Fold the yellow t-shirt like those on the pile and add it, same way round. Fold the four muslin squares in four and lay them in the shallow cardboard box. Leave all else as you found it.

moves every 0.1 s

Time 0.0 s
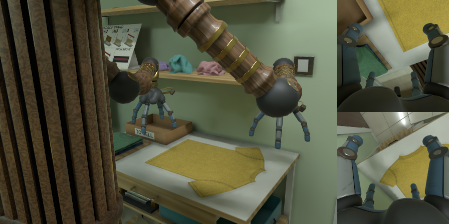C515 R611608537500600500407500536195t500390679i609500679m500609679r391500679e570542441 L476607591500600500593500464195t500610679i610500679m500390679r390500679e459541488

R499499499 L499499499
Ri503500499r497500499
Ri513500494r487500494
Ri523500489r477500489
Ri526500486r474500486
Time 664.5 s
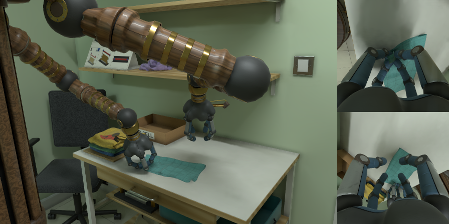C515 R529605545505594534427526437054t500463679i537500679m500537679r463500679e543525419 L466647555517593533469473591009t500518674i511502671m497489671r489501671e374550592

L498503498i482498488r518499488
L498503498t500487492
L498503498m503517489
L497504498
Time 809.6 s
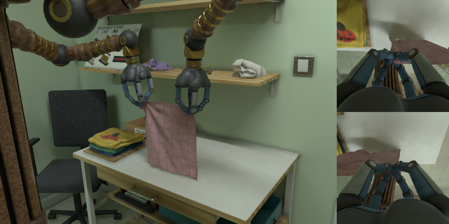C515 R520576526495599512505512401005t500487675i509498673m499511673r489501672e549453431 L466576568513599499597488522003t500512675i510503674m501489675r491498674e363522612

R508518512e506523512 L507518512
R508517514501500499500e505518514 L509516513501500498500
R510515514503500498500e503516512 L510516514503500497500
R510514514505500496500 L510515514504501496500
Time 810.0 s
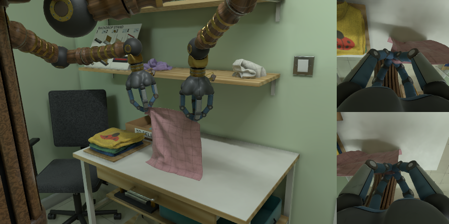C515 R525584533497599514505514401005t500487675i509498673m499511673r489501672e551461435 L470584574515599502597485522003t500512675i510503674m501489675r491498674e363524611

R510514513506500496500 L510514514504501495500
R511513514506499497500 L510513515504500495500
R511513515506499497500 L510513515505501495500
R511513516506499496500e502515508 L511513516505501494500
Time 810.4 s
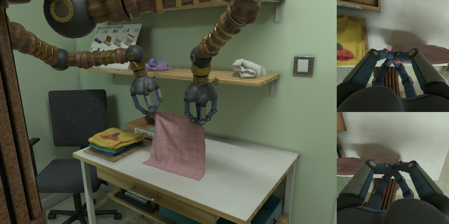C515 R530591539501597523507523403005t500487675i509498673m499511673r489501673e552468437 L476591581521597508596478519003t500512675i510503674m501489675r490498674e363526610

R511513515506499496500e501507511 L511514516505501494500
R510513515506499496500e501509510 L510514515505501495500
R510513514507500495500 L510513514505500494500
R510514514508500495500 L510514514507500493500
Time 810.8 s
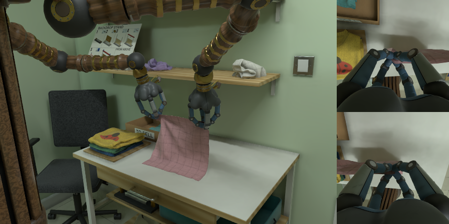C515 R535597547506595532510531405005t500487675i509498673m499511673r489501673e552473440 L481597589528595515594469516003t500512675i510503674m501489676r490498674e362529609

R511514513508500494500 L509514514508501493500
R510515513508499493500 L509514514508501493500
R510515514509499493500 L509515514508501493500
R510515514509500493500 L510516514508501492500
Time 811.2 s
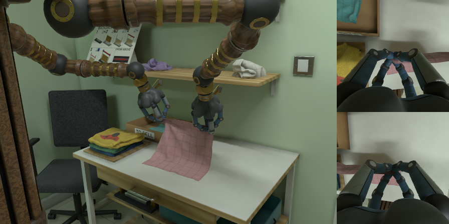C515 R541604554514589543514541410005t500487675i509498672m499511673r489501673e553485438 L486604595537589525591459510003t500512675i510502674m501489676r490498674e360533607

R510515513509500494500 L510516514508500492500
R509515513509500494500 L509515514508500493500
R509514512508500494500 L508514512507501493500
R507512510507499494500 L507512510506501494500
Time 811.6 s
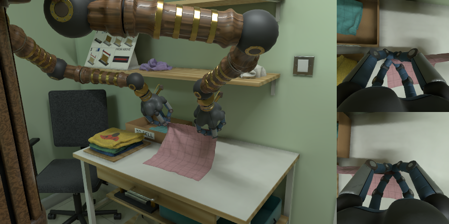C515 R546611560521582554518551416005t500487675i509498672m499511673r489501673e551501434 L492611602546582535586449504003t500512675i510503674m501489676r490498674e359538605

R505508507506499496500 L504508508505500495500
R503505505504500497500 L502506505503500497500
R501502502 L500503503502500498500
hold
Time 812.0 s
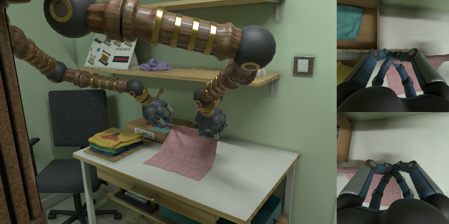C515 R548614563524578558521555419005t500487675i509498672m499511673r489501673e550509432 L494614605550577539584445501003t500512675i510502674m501489676r490498674e359541603

hold
hold
L499499499
hold
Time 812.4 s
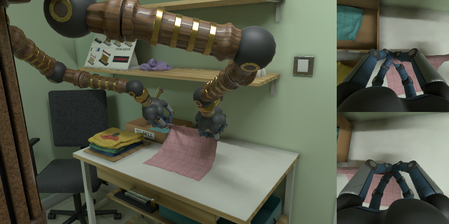C515 R548614563524577558521555419005t500487675i509498672m499511673r489501673e550509432 L494614605550577539584445501003t500512675i510502674m501489676r490498674e359541603

hold
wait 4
R496501496501500499500 L496500497501500499500
R493503492502500498500 L493502492502500499500
R490505487504501497500 L489505487503499498500
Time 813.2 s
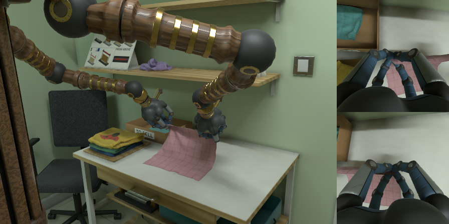C515 R547615561525576559522555420005t500487675i509498672m499511673r489501673e549511429 L493614603551576540583444500003t500512675i510502674m501489676r490498674e358542603

R489506484505501497500 L487507484504499496500
R487508483505501497500e486531474 L486509483504500496500
R487509484504500496500e485530476 L487509484504500497500
R488510485503500497500 L488510486503499498500
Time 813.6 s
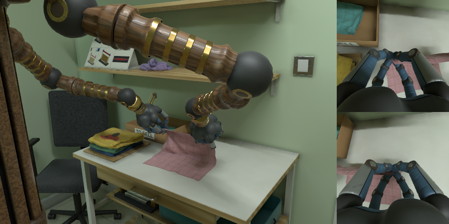C515 R542618554529571564523560423005t500487675i509498672m499511673r489501673e543524417 L487618596554571545580440497003t500512675i510502674m501489676r490498674e353548599

R489511486502500498500 L489511485502500498500
R489513486502500499500 L489513486502500499500e493513490
R490513485502501499500 L489514487502500499500
R489513485 L489514486
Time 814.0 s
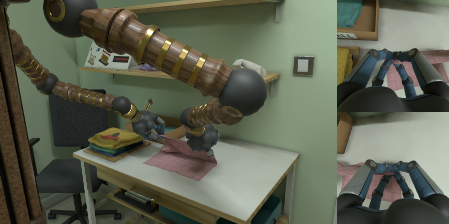C515 R538624548531568566524562425005t500487675i509498672m499511673r489501673e538532409 L483624590556569547579439496003t500512675i510502674m501489676r490498674e349554594

R489513486501500499500 L489513486501499499500
R489513486501500499500 L489512486501499499500
R489512485501500499500e485516485 L489512485501500499500
R488512485501500499500 L489511485
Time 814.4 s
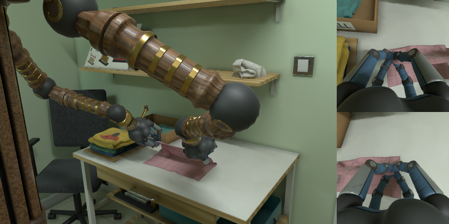C515 R534630541532567567525563426005t500487675i509498672m499511673r489501673e532539402 L479630584556567548578438495003t500512675i510502674m501489676r490498674e347558591

R489511485 L488511485
R489511485 L488511486e493509491
R489510485 L488511486501500499500e493510490
R488510485 L488511485
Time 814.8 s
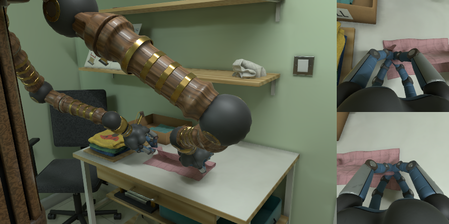C515 R529635535532566568525563426005t500487675i509498672m499511673r489501673e526543395 L474635577557566549578437495003t500512675i510502674m501489676r490498674e344562587

R488510485 L488510485
R490510486501500499500 L489510486
R491508488 L490508489
R493505491e492506493 L492506492
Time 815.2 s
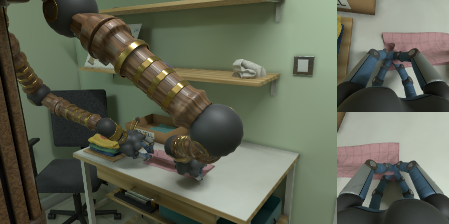C515 R525639529533565568526563427005t500487675i509498672m499511673r489501673e521546390 L470639571557566549578437495003t500512675i510502674m501489676r490498674e342565585

R494503494e495504496 L494504494
R497502497e498502499
R499500499e500500501
hold
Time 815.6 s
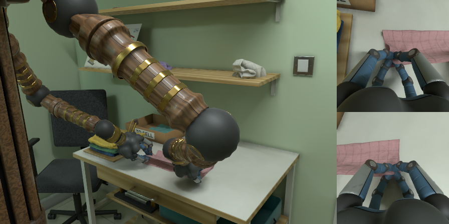C515 R524641527533565568526563427005t500487675i509498672m499511673r489501673e519547388 L469640569557566549578437495003t500512675i510502674m501489676r490498674e342565584

hold
Ri480502486 L499500499501500499500m499526481
R500498499t500509494i488502492m501487492r514499491 Lt500489493i483498489m499519487r517502489
Rt500498501i503502501m501502501r499499501 L498500499t500503500i501498499m499500498r499502499
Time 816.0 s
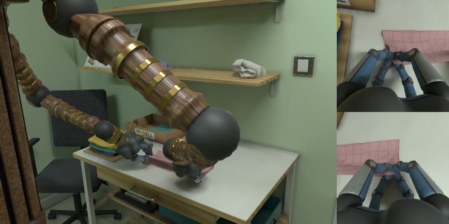C515 R524641527533565568526563427005t500486675i509498673m499511673r489501673e519547388 L469640569557565550577437494004t500512676i510502674m501489676r490498675e342566584

R499498499t500490504i515502506m501512506r488499506 Lt500512503i513498504m499488503r487502504
Rt500489504i517502507m502514506r486499506 Lt500513503i515497505m499486503r485502504
Rm501512505r488500504 Lt500510503i514498505m499487503r486501504
Ri505500502m500505502r495500502 Lt500503501i506499502m500494501r494500502
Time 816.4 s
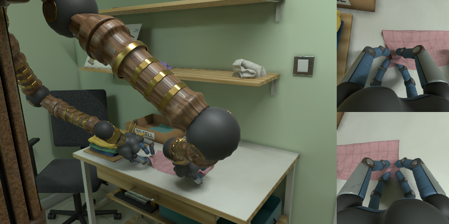C515 R524640527533565568526563427030t500475679i525500679m500525679r476500679e519547388 L469641569557565550577437494031t500526679i525500679m500475679r475500679e342566584

Rt500498500i503500500m500503500r497500500 Lt500502500i504500500m500497500r496500500
R498499499t500498500m500502500r497500500 L499499499r498500500
Rr498500500 L498498499t500502500m500498500r498500500
R498498499t500496500i504500500m500504500r496500500 L498498498t500503500i503500500m500497500r497500500
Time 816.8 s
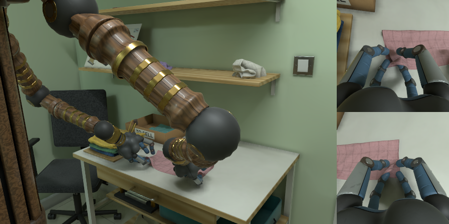C515 R524640526533565568526563427034t500473679i527500679m500527679r473500679e519547387 L469640569557565549577437494035t500527679i527500679m500473679r473500679e342566584

R498497499t500498500i502500500m500502500r498500500 L498498499t500503500m500497500r497500500
R497497498t500495500i505500500m500505500r495500500 L498498498t500504500i505500500m500495500r495500500
R496497497499500500500 L496497497t500503500
R493496493498500501500 L493496492
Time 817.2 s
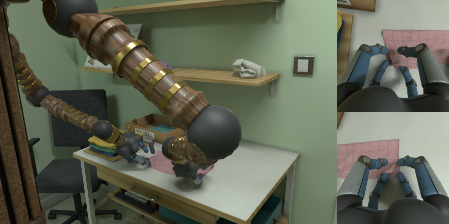C515 R523639525533566568525563426044t500468679i531500679m500532679r468500679e520546387 L468639567557565550577437494044t500532679i532500679m500468679r468500679e341565584

R489495488497500502500 L489496488i501500500r499500500e494503496
R487493485496500504500 L487494485500499499500e492504495
R487490485495501506500 L487491485498498499500t500501500e493503496
R494489490496504508500 L493489488495497498500e494504496
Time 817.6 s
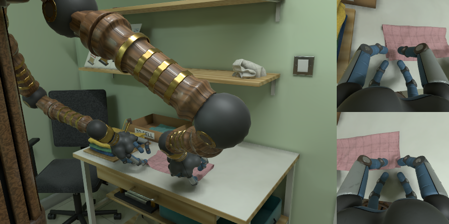C515 R518636519529572563520560422045t500467679i532500679m500532679r468500679e524539385 L463636561557566549576436497045t500532679i532500679m500467679r468500679e338567582

R502488495497506511500 L499487493493495497500e495505494
R506487496498508512500 L503486494492494497500e497506492
R507485494498508511500 L505485493491494497500t500501500i502500500m500499500r498500500
R509485492498508511500e513477500 L506486492491494497500
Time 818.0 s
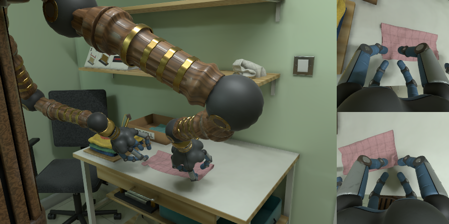C515 R521631516523579557500559419045t500467679i532500679m500532679r468500679e529531386 L465630558556569545573433512047t500533679i533500679m500467679r467500679e336569579

R510486491498508511500e512476500 L507485492492493496500t500502500m500498500
R510486492498508511500e512475501 L508487492492493496500t500501500
R509486493498508511500e512475502 L509489491492494497500t500501500i501500500r499500500
R508489494499509511500 L509492492492494498500
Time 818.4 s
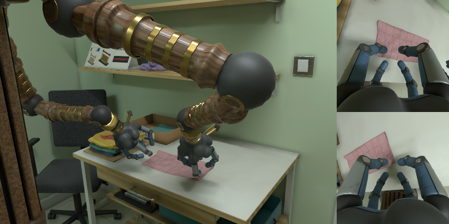C515 R526625512516584552479554419045t500467679i532500679m500532679r468500679e534520385 L469625554555572542568432528050t500535679i535500679m500465679r466500679e338574573

R507490495499510510500 L509494492493493498500
R507490495500510509500 L510494491494493498500
R506491495500510509500 L512494491494492499500t500501500i501500500m500499500r499500500
R506492495500511509500 L513495491494492500500e515516474
